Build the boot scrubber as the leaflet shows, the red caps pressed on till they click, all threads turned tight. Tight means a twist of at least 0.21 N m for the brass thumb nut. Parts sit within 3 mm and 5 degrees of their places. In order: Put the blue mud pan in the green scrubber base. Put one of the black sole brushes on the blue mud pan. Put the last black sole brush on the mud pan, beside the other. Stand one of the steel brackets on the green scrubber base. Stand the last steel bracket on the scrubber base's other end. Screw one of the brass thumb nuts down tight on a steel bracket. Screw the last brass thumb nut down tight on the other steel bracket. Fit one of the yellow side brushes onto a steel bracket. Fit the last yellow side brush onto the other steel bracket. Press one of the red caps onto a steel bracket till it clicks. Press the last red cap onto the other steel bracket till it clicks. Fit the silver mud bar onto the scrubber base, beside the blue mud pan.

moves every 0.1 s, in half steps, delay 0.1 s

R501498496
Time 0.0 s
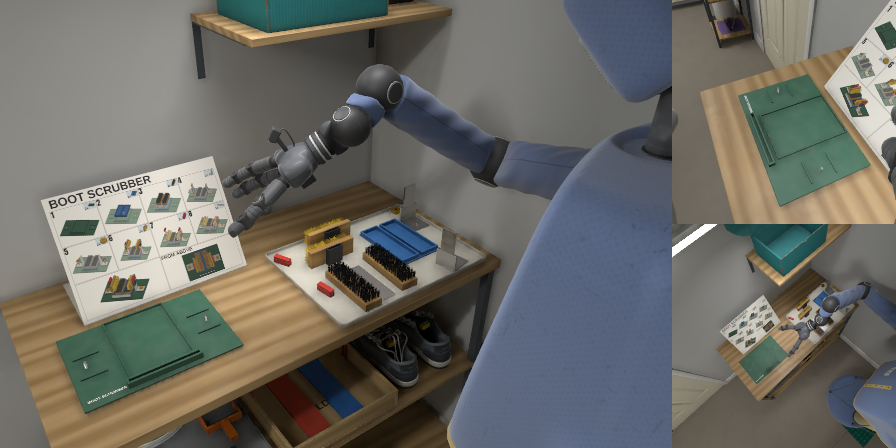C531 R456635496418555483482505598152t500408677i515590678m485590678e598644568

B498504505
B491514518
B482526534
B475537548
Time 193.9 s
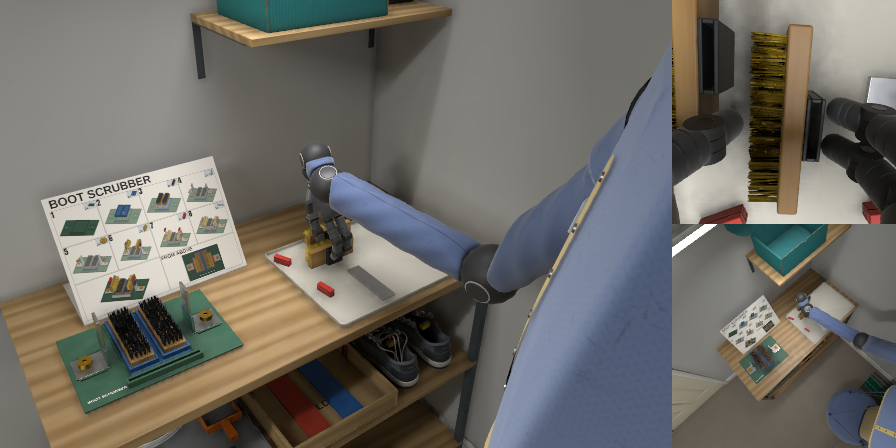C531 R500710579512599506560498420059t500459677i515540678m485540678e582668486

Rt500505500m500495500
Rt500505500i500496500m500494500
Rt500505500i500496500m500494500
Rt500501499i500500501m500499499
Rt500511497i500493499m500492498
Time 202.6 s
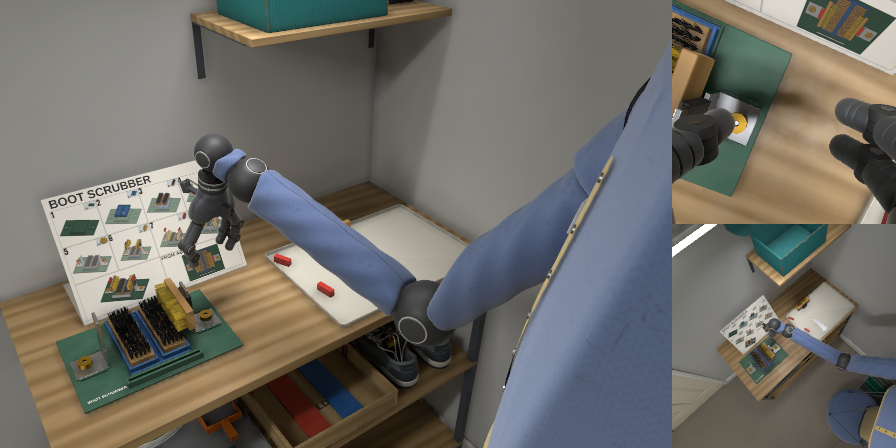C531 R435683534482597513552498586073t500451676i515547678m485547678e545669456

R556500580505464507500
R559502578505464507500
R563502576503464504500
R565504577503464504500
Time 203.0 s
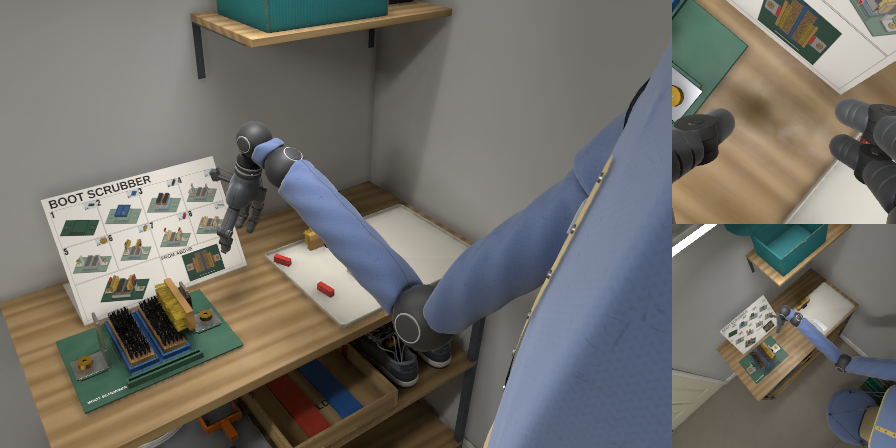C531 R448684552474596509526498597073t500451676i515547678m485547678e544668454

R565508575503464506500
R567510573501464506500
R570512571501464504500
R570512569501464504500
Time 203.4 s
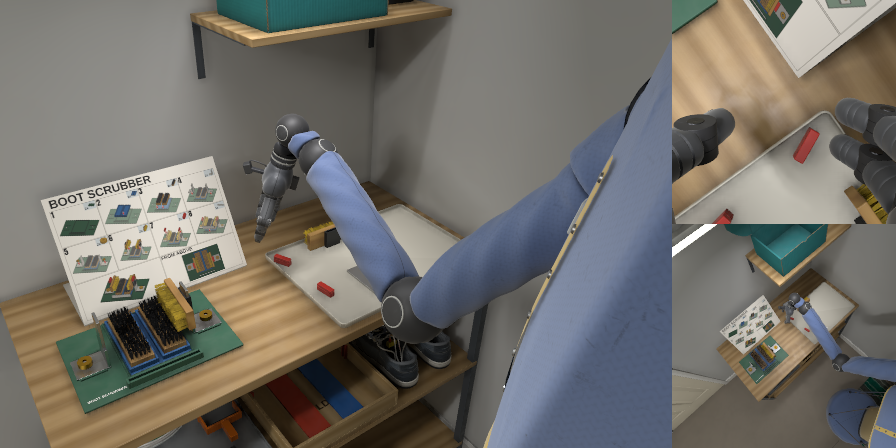C531 R462687568468595502499498600073t500451676i515547678m485547678e538664457

R574514568501464506500
R576514566499464506500e486460561
R578516566499464504500e495458574
R577518564499464504500
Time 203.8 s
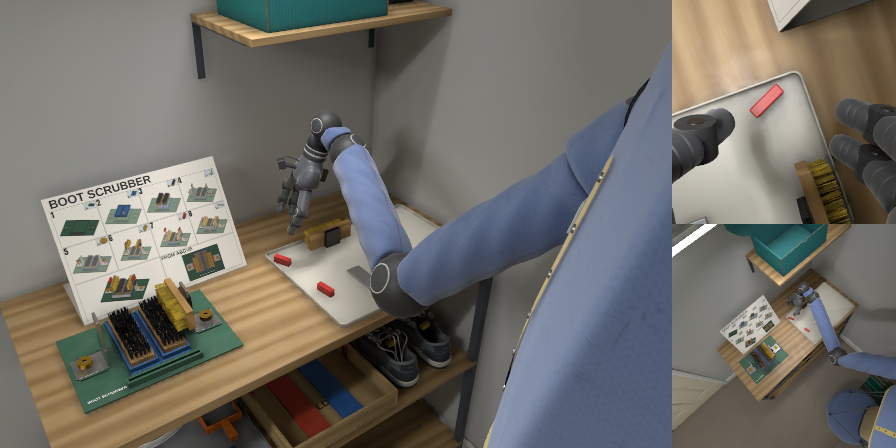C531 R478691583464593492472498596073t500451676i515547678m485547678e534656467

R575518562499464504500
R573516560499466504500
R566516555498472504500
R555518545498476504500
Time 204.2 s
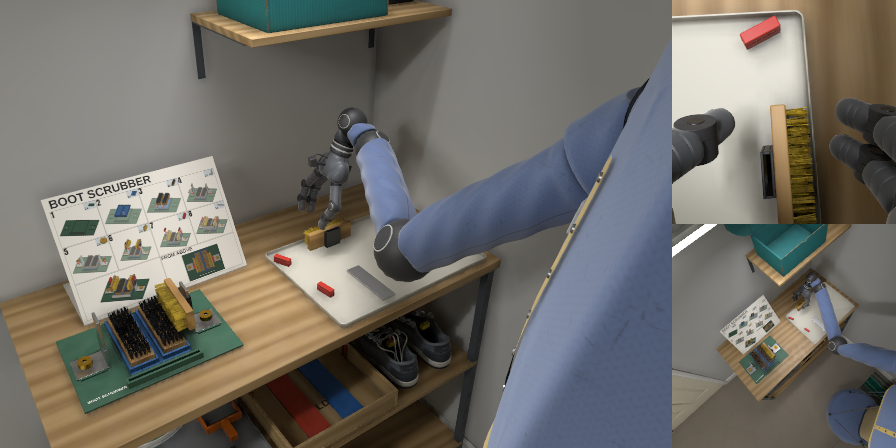C531 R494696596464591481449498586073t500451676i515547678m485547678e539648484

R538522531500482502500
R524524517500488500500
R511514505
hold
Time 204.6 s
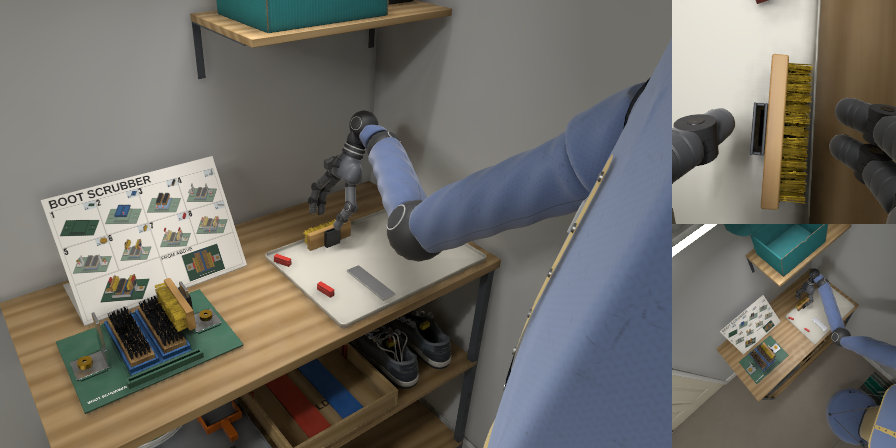C531 R500702602465591476440498580073t500451676i515547678m485547678e545646492

hold
hold
R502512496502502500500t500504500i500496500m500496500
R502530496502504500500t500505500i500495500m500495500
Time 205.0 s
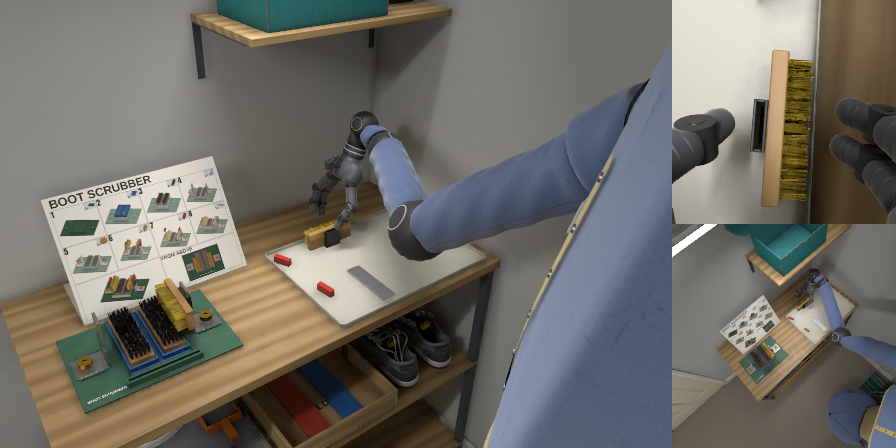C531 R500703602465591477441497581072t500452676i515547678m485547678e545647491

R502540496t500505500i500495500m500495500
R501538496t500505500i500495500m500495500
R501530496t500505500i500495500m500495500
R501520496t500505500i500495500m500495500
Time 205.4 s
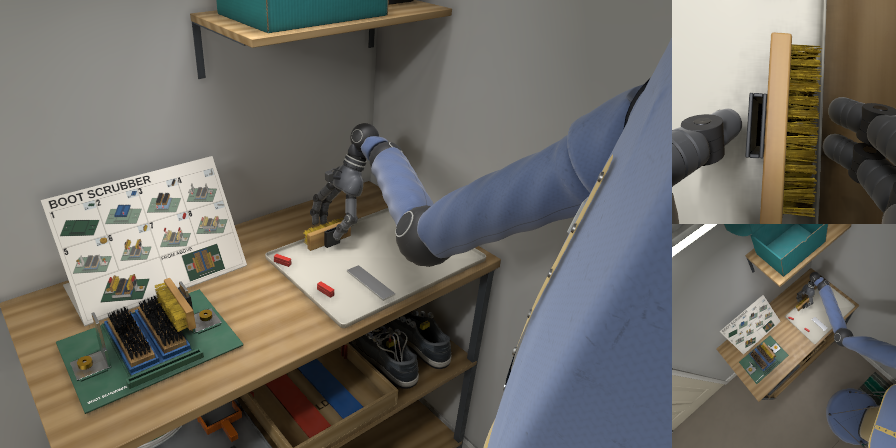C531 R500711601465591478442497581060t500458677i515541678m485541678e549650491

R501508496t500505500i500495500m500495500
Rt500505500i500495500m500495500
Rt500505500i500495500m500495500
Rt500501500i500499500m500499500
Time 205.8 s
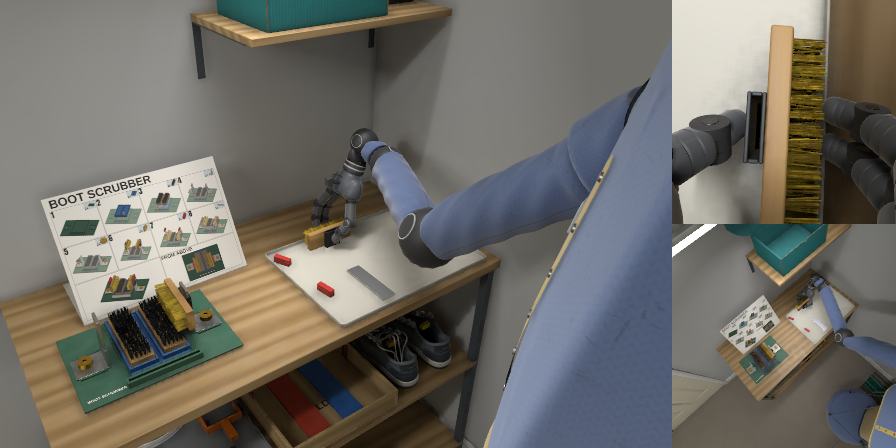C531 R500713601464591478442497581051t500463677i515536678m485537679e550650491

R502496498t500509498i500492499m500491498
Rt500520494i500484496m500484496
Rt500527491i500478494m500477494
Rm500478494
R501494496t500527491i500477494m500477494
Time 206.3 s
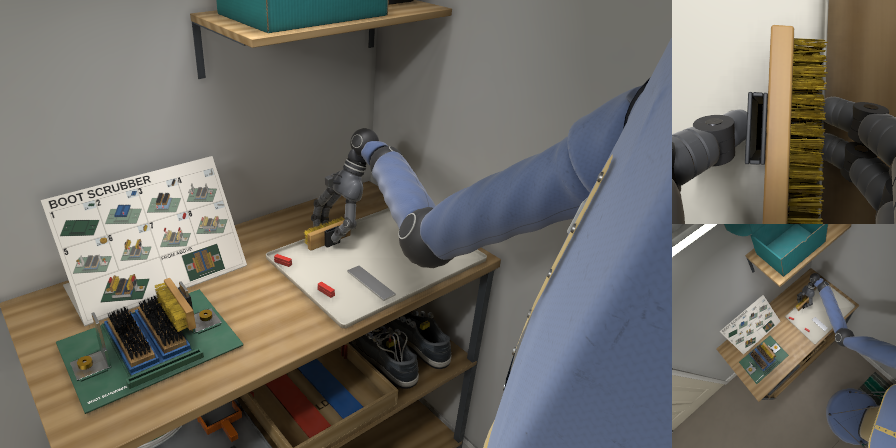C531 R500713601464591478442497581047t500466676i515535678m485535678e550650491

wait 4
R501494496
hold
hold
hold
R497466492500502500500
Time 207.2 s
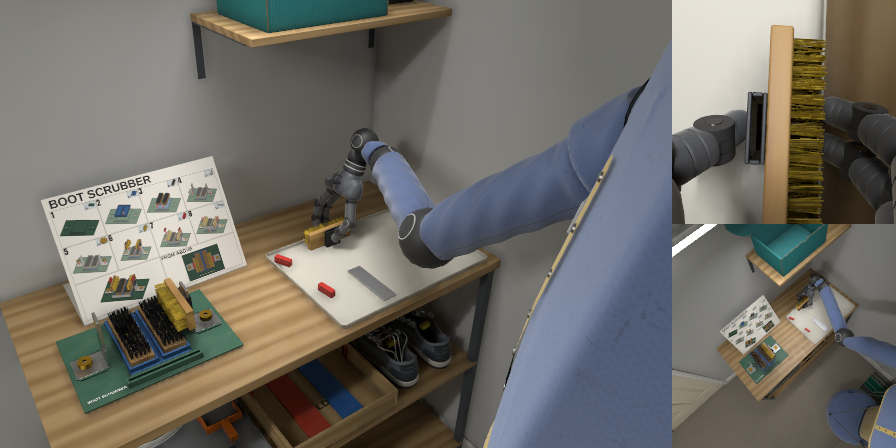C531 R500713601464591478442497581047t500466676i515535678m485535678e550650491

R488440482500506500500
R463432459500514500500
R442442436500520500500
R429456423500526500500e451516425
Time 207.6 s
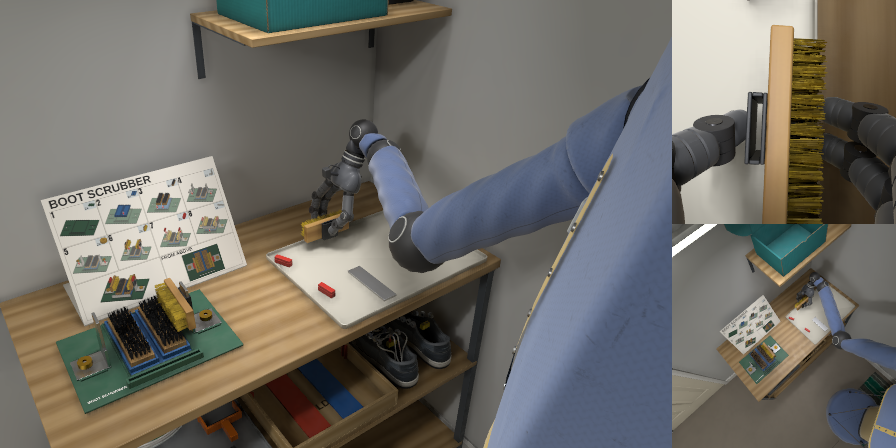C531 R495703596463591481448497586047t500466676i515535678m485535678e539651480

R428466418500528500500
R426470418498528500500
R427470420498528500500
R426470418500530502500
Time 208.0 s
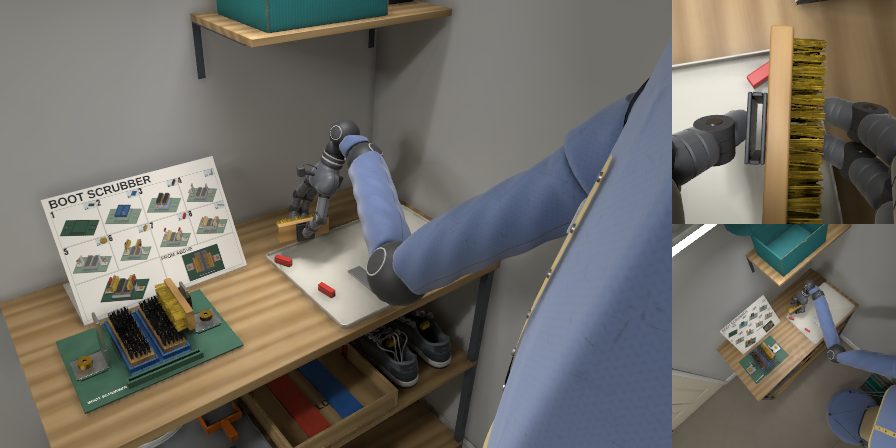C531 R479695579460591489467497595047t500466676i515535678m485535678e532657461

R426470418500530502500
R424470416500528502500
R426470418500528500500
R428472418500528500500
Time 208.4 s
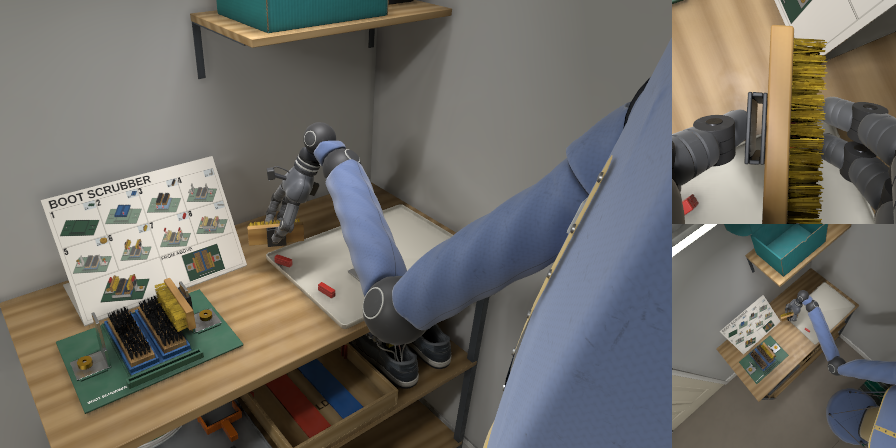C531 R463690562458591498489497599047t500466676i515535678m485535678e533664445

R428472418498528502500
R427470420498528502500
R427470420500528502500
R427472420500530502500
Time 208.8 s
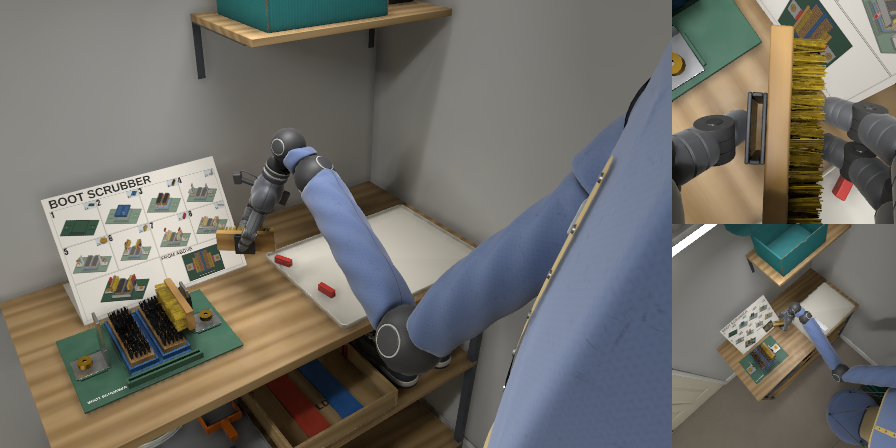C531 R446684545459591507511497599047t500466676i515535678m485535678e540671438

R428472418500528502500
R425472420500528502500
R425476420500530502500
R426480418500530502500
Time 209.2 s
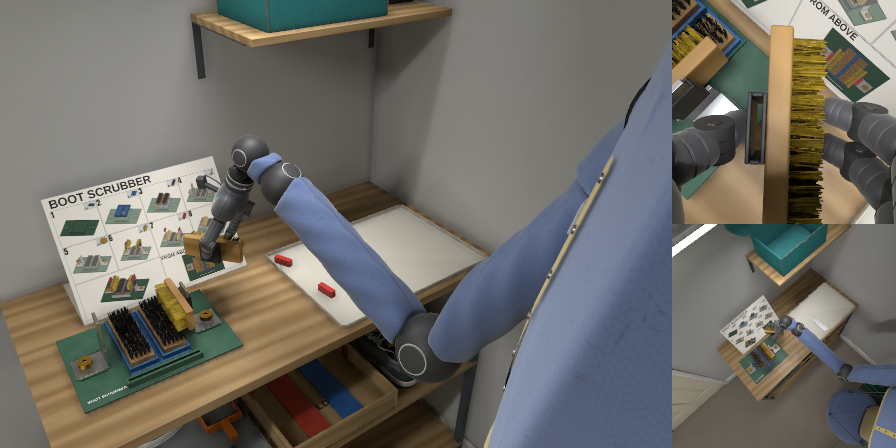C531 R430679528461591516533497594047t500466676i515535678m485535678e547674443

R424480418500530502500
R423482420500530502500
R423484420500530502500
R425490420500530502500
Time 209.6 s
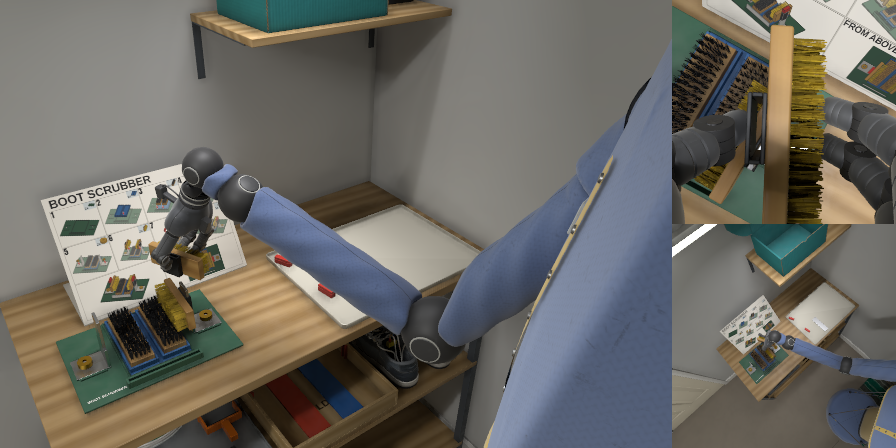C531 R414676511466591525554497584047t500466676i515535678m485535678e547670454

R424492418498530502500
R425496420498530502500
R427496422500530502500
R436498431500526500500
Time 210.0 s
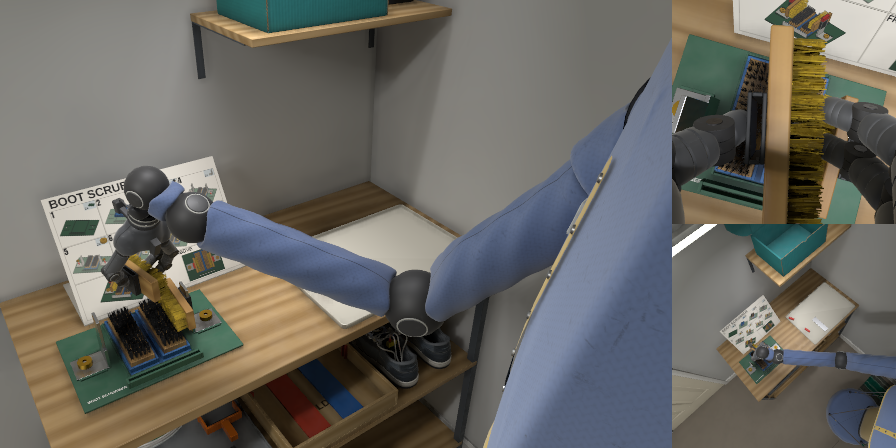C531 R398676494472590532572497569047t500466676i515535678m485535678e536660460

R445502441500522500500
R463512457500516502500
R477518471498510502500
R490512485
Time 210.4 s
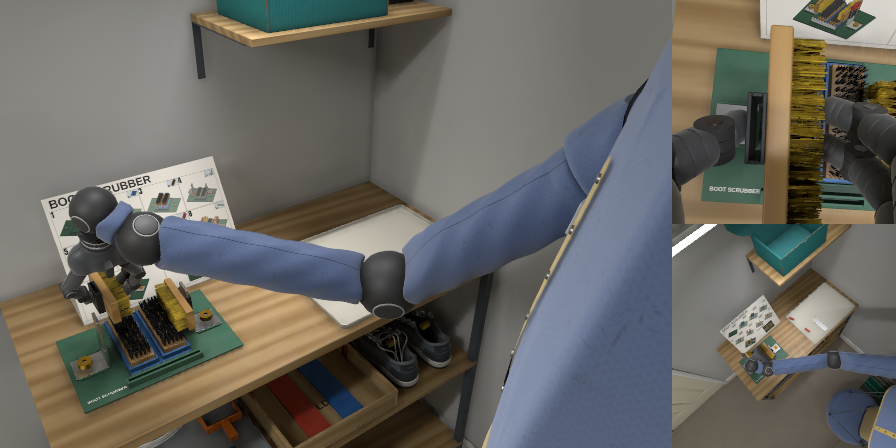C531 R387679484477590536582497557047t500466676i515535678m485535678e527654458

hold
hold
hold
hold
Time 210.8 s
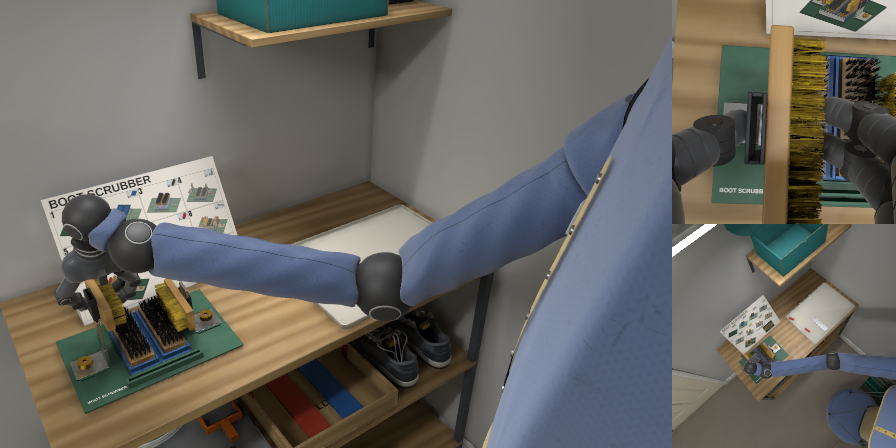C531 R386680483477591536582498557047t500466676i515535678m485535678e526654458

hold
R501498496
hold
R501498496
hold
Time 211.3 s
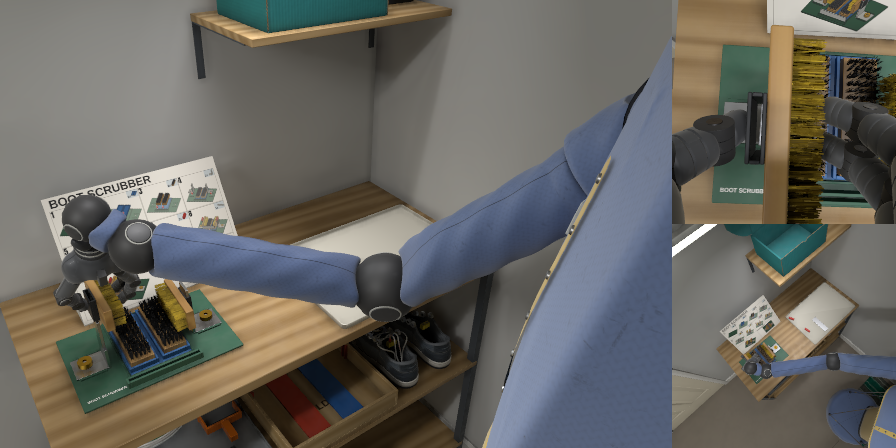C531 R386680482477591536582498557047t500466676i515535678m485535678e526654457

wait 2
R502500498502502498500
R502506500504504499500
R500506500502504498500
R500506500
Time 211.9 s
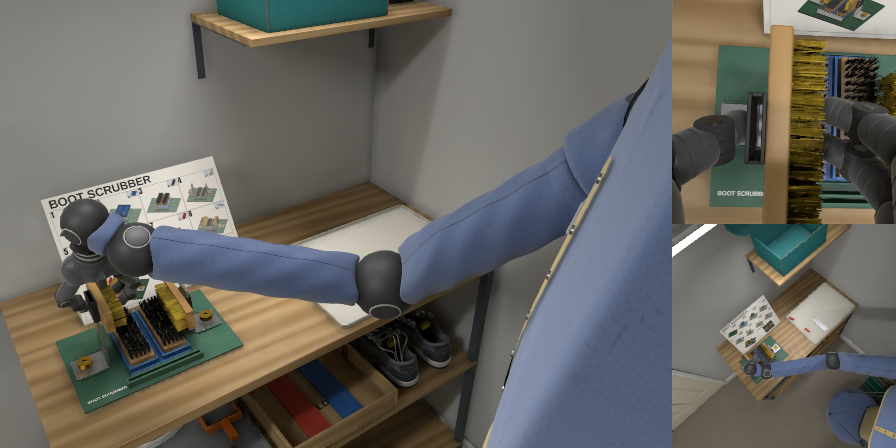C531 R386682483479590538583496555047t500466676i515535678m485535678e526653458

R500506498
R502506496
R502504496
R502506496
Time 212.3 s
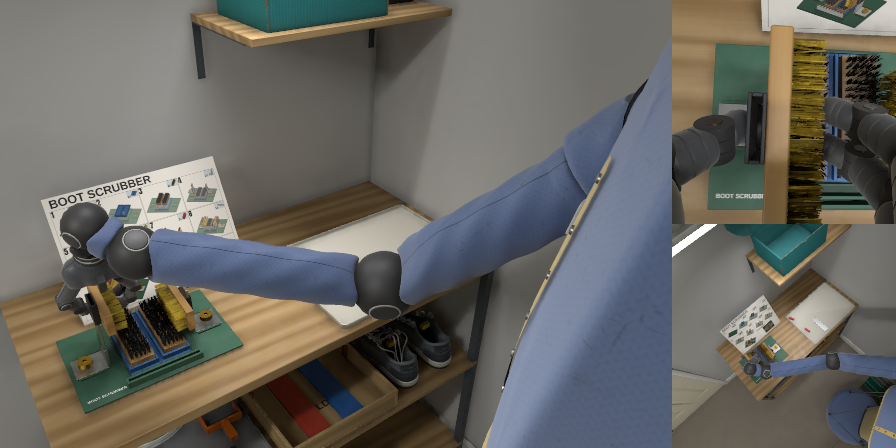C531 R386684483479590537583496555047t500466676i515535678m485535678e526654458

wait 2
R500496498
hold
R500498498
R502510496
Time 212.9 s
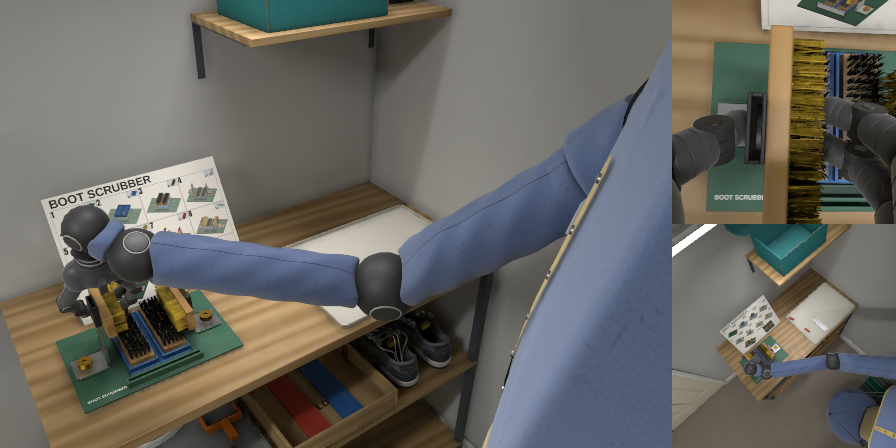C531 R386685483479590537583496555047t500466676i515535678m485535678e526654458

R502524496
R500534498
R500536498
R501536496
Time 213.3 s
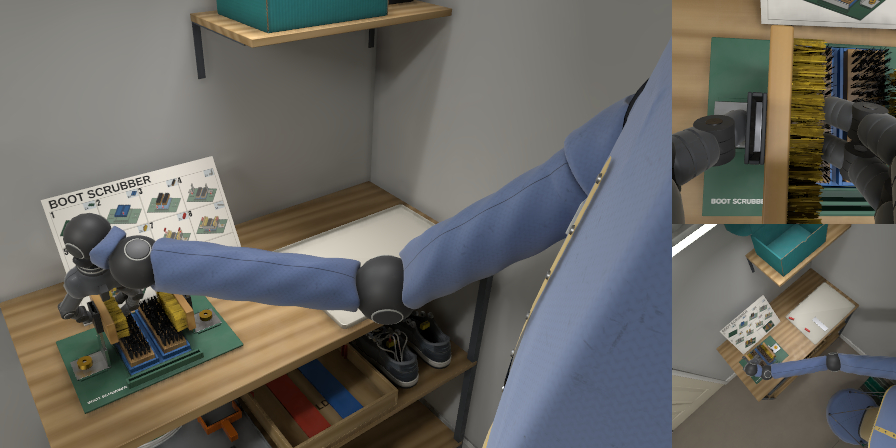C531 R386691483479590537583496555047t500466676i515535678m485535678e527656456

R502534496
R502530496
R500522498
R500510498
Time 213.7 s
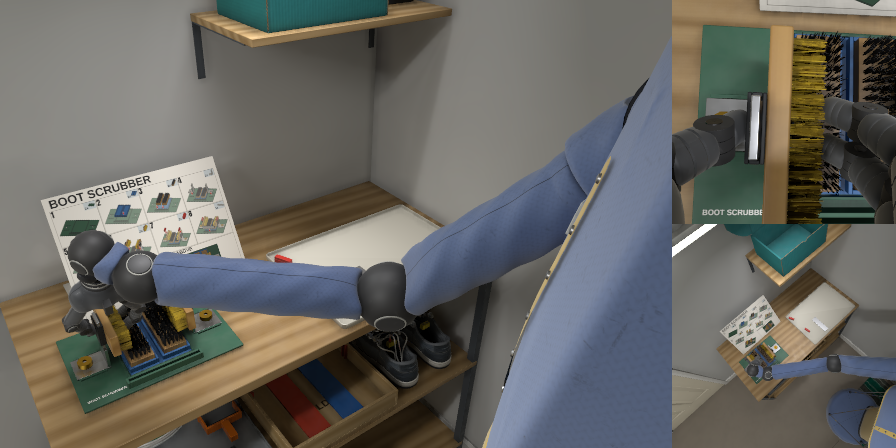C531 R386698483479590537583496555047t500466676i515535678m485535678e528657454

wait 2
Rt500520494i500482495m500483495
R500496498t500507499i500494499m500494499
R500494498t500499500i500501500m500501500
Rt500498500i500502500m500502500
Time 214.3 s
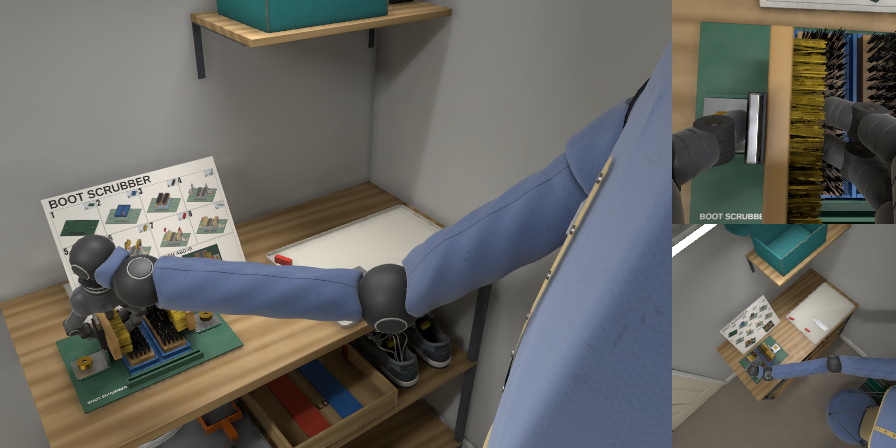C531 R386699483479590537583497555048t500465676i515535678m485535678e528657454

Rt500497500i500503500m500503500
R501494496t500497500i500504500m500504500
R501492496t500495500i500504500m500504500
R502486498
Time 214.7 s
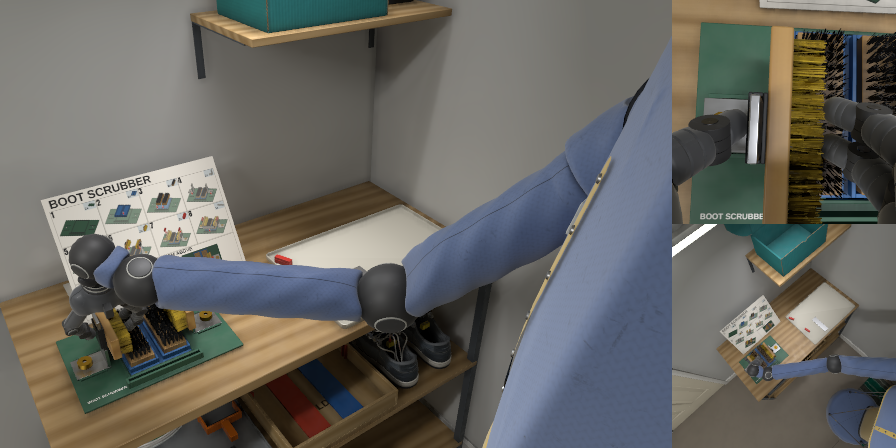C531 R386699483479590537583496555055t500461676i515539678m485539678e528657454

R502472498
R501458496
R499456496
R500462498
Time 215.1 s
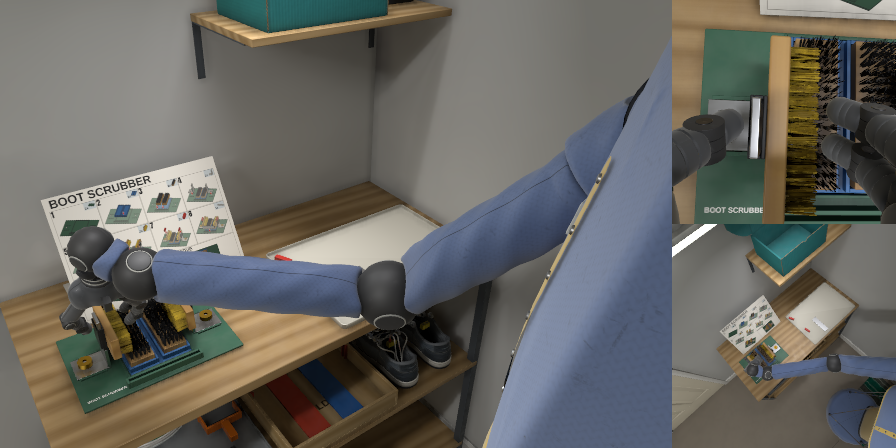C531 R386693483479590537583497555061t500458676i515541678m485541678e527656456

R500476498
hold
hold
R504468499502500500500t500504500i500496500m500496500
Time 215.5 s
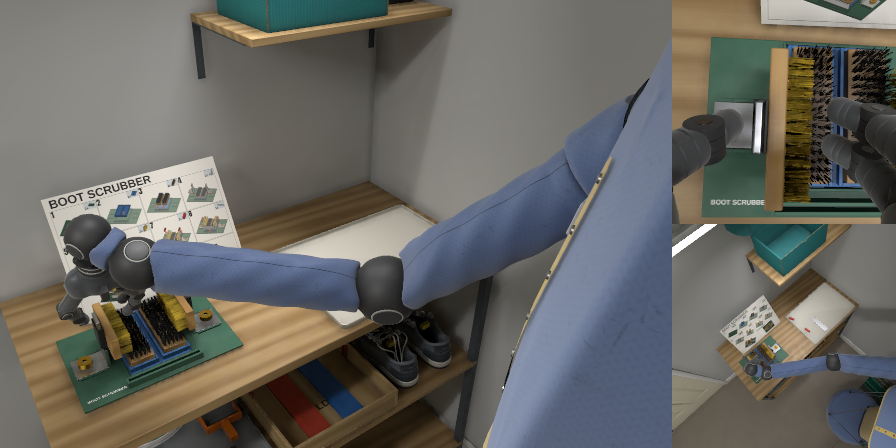C531 R386689483479590537583496555061t500458676i515541678m485541678e527655456

R514442502502500502500t500512500i500488500m500488500
R542440519505498509500i500488500m500488500
R576460536508496513500t500504500i500497500m500497500
R595484546510494517500t500507499i500494499m500494499
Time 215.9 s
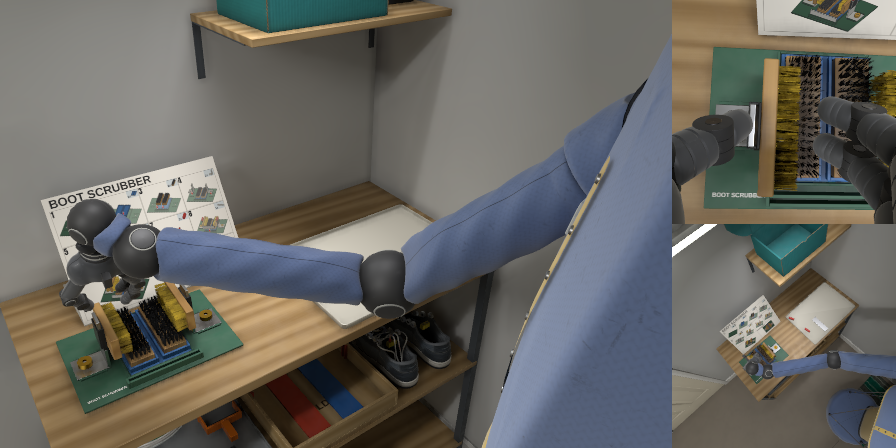C531 R392679486475588540583498556040t500468676i515531678m485531678e536658465

R601504547512494518500t500503500i500496500m500496500
R601514547512496518500t500506499i500494499m500494499
R601514547512496518500t500516495i500487496m500487496
R601516547508496515500t500504499i500497499m500497499
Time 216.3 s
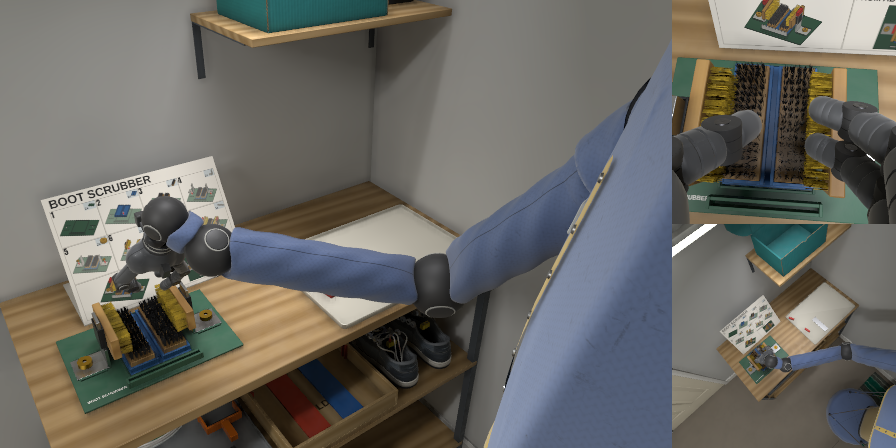C531 R413679497462581545580505559031t500473676i515526678m485526678e564668476

R601516549506494513500t500509497i500492498m500492498e630548494
R599518549505494509500t500492503i500506502m500506502e618550473
R601520549501496504500i500505502m500505502
R597522547498496500500t500492503
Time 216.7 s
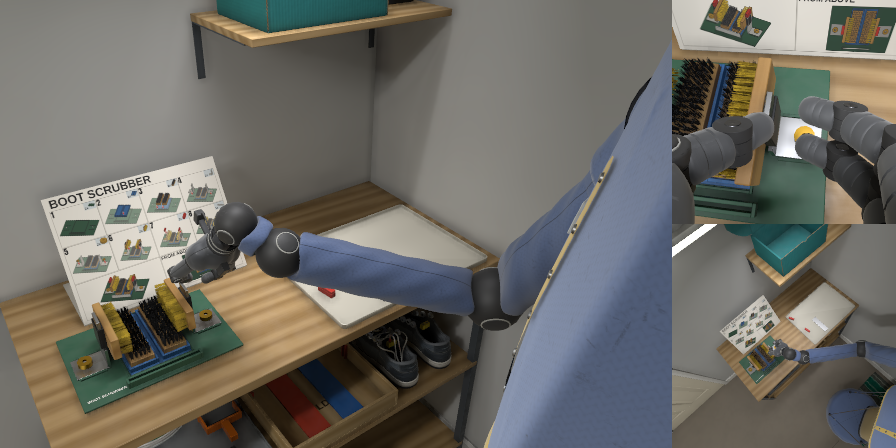C531 R435683508453575546577509563021t500478675i515522676m485522677e589679470

R595522546497496496500
R593526546493496489500
R595528548492496485500
R593530548490496481500
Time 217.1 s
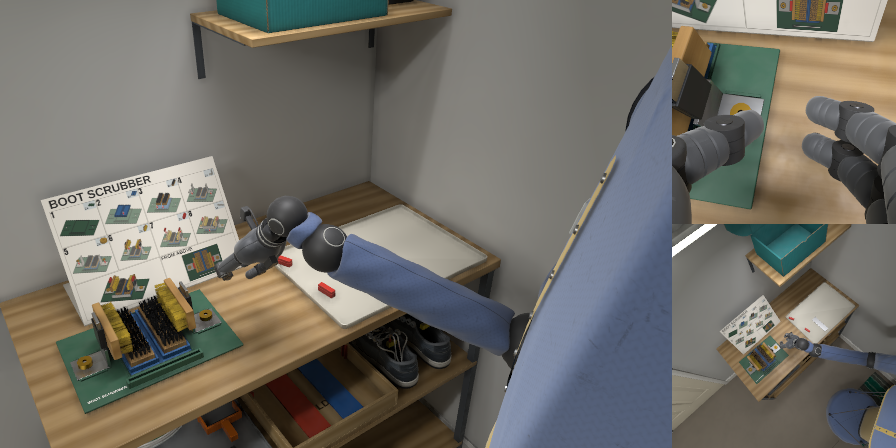C531 R455688518455580541575509566030t500473677i515525678m485525678e596689446

R595532548487496476500
R593532548485496474500
R591534548483496472500
R589532547484496470500e479492520
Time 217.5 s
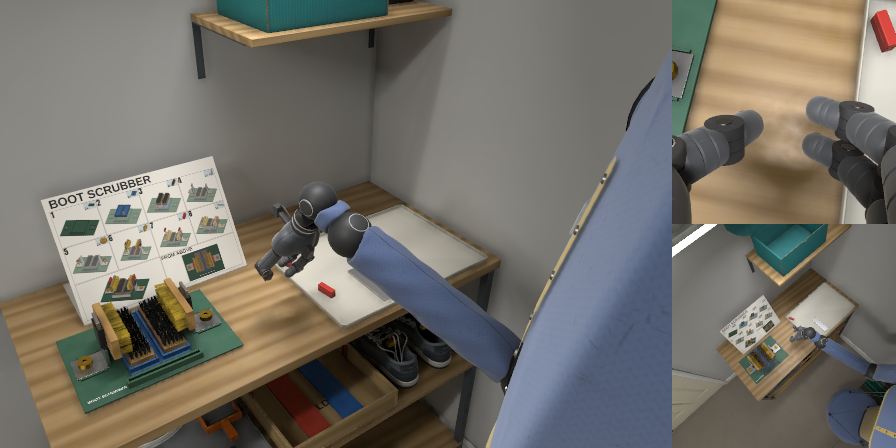C531 R476696529467589530573504568030t500473677i515525678m485526678e591690435

R583530545484496470500e488490533
R574528540487496472500e495490540
R562528532489498476500
R544530522492498483500
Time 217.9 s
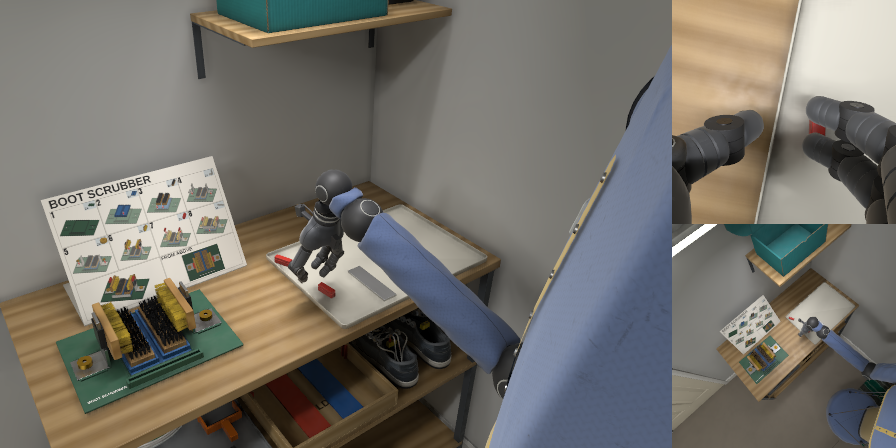C531 R493704538485597520571497570030t500473677i515525678m485526678e590689441

R527528513495498489500
R514518504
hold
hold
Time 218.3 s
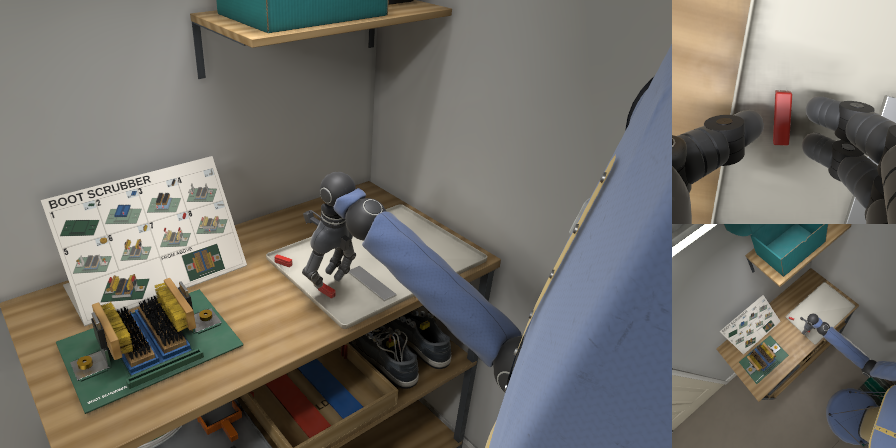C531 R499709541491598516570495571030t500473677i515525678m485526678e591689442

hold
R502512496t500504500i500496500m500496500
R503528494t500505500
R503534494t500505500i500496500m500495500
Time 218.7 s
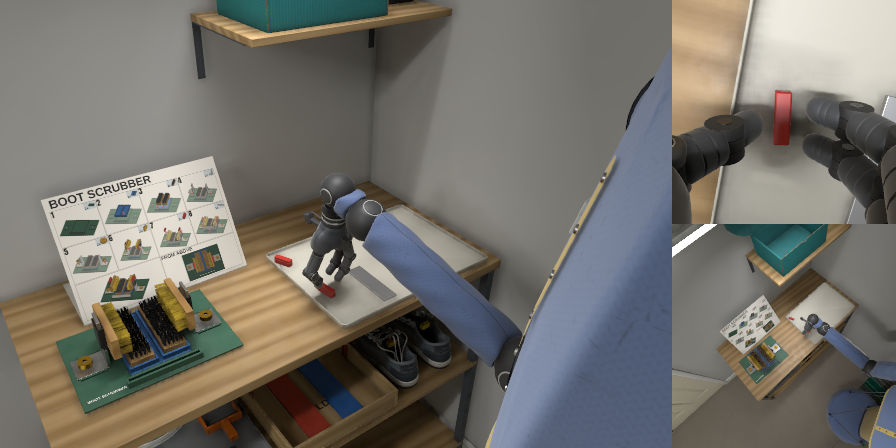C531 R499711541491598516570495571027t500475677i515524678m485524678e592689442

R501528496500500500500t500505500i500496500m500495500
R501514496t500505500i500496500m500495500
Rt500505500i500496500m500495500
Rt500505500i500496500m500495500
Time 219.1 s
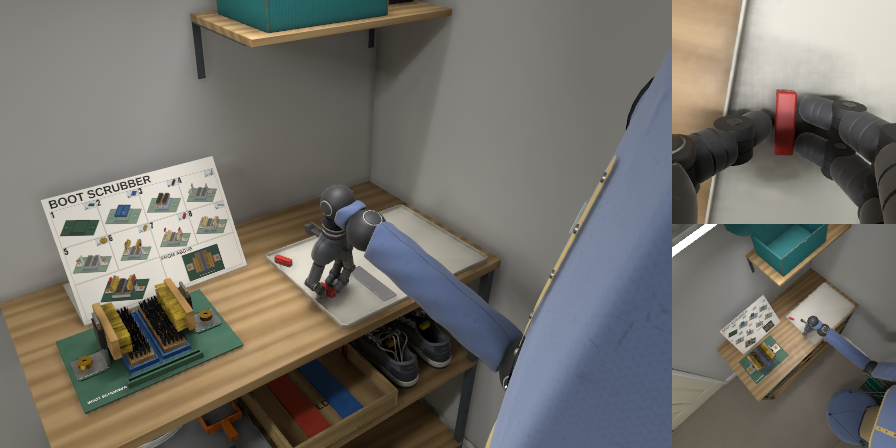C531 R499716540491598516570495571015t500481677i515519678m485518678e593690441

Rt500505500i500496500m500495500
Rt500506498i500496499m500496499
Rt500518491i500486494m500486494
Rt500529483i500477489m500477489
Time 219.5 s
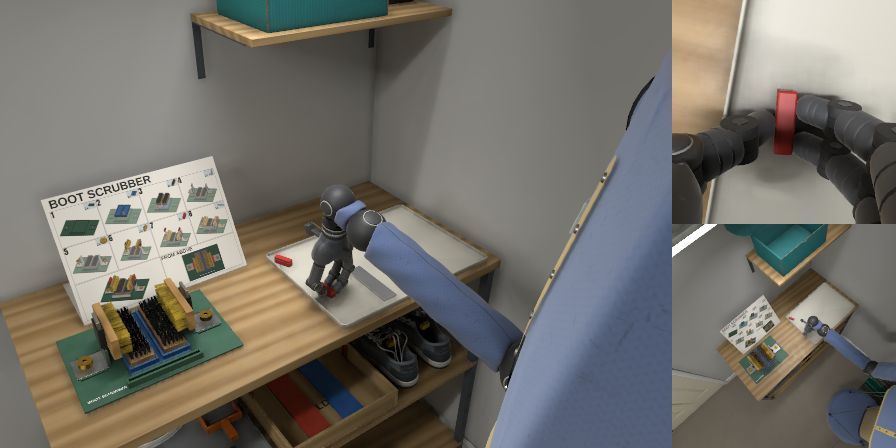C531 R499716540491598516570495571011t500484677i515517678m485517678e593690441

Rt500532481i500474488m500474487
Rt500532482i500474488m500473487
hold
hold
R491472493501500504500
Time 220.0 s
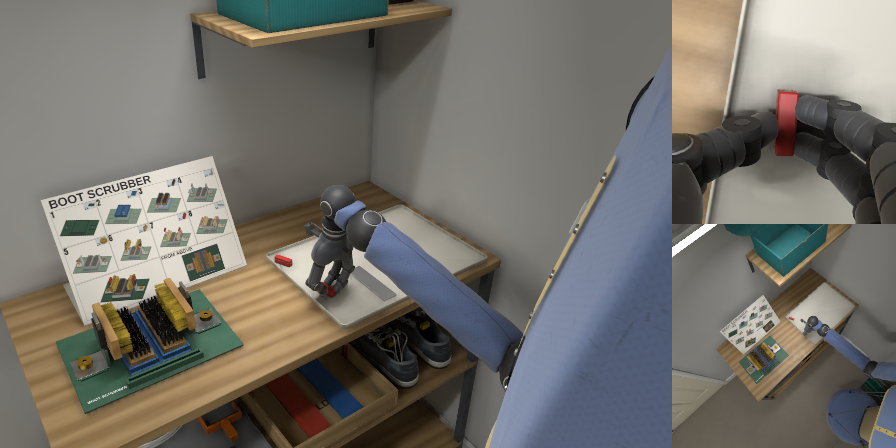C531 R499716540491598516570495571008t500486676i515517677m485516678e593690441

R479448487505502509500
R455440476510504515500
R434444467515504524500
R418448459519504529500
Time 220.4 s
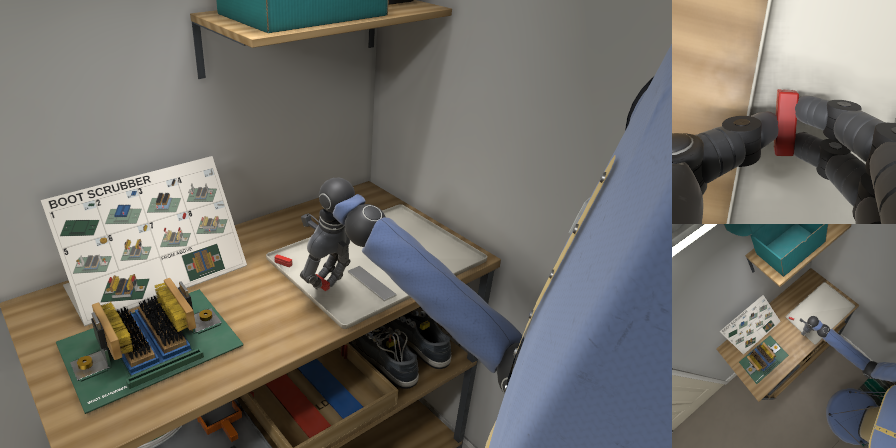C531 R492707537483596521572498569008t500486676i515517677m485516678e591690438

R416452459521506529500
R415456457519506527500
R414458459515506524500
R412458459512506518500
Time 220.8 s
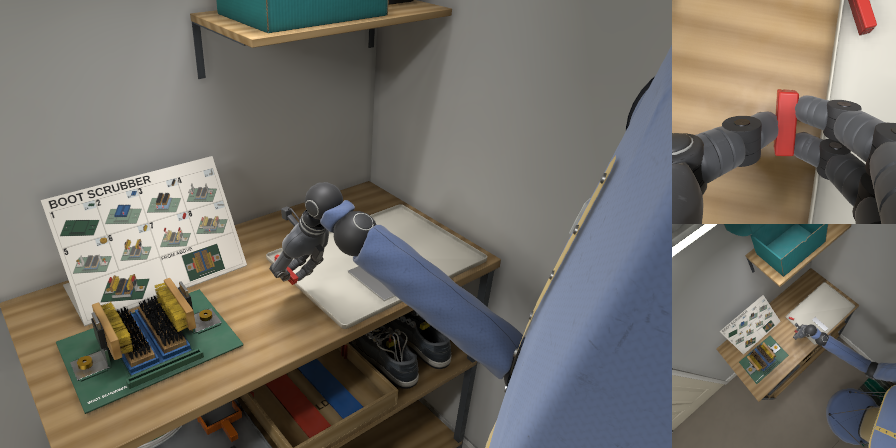C531 R473697529466587535575502566008t500486676i515517677m485516678e597690442

R409460458507506511500
R406462460500506502500
R403462457493506495500
R405464458488506486500
